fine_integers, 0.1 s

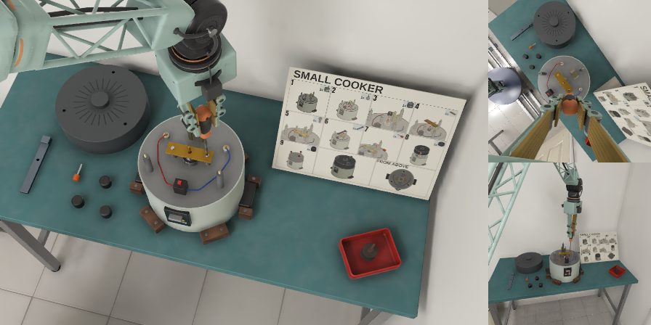R 726 -459 1117, 2 0 -100, 71 -70 1, 31. Base. Camera 168 -679 2141, 43 10 -90, 24 -97 0
72555,-45919,111748,28945,12164,262,3147,0,0,0

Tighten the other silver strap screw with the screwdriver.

72433,-45863,111449,30575,6943,387,42,3,-7,0
